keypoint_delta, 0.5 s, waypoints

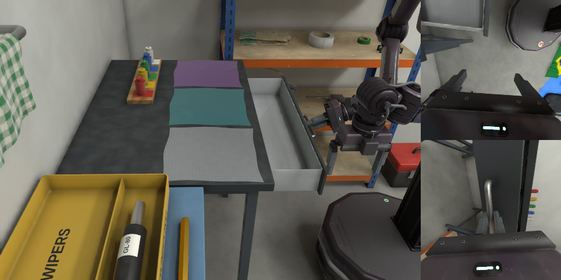R 370 708 1081, -91 42 -3, -42 -91 -2, 12. L 368 576 683, 0 100 0, 100 0 5, 110. Base. Camera 1422, 1 58 81, 100 -1 0

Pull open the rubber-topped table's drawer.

R520499502495490500505512500 L501500500 B500500500
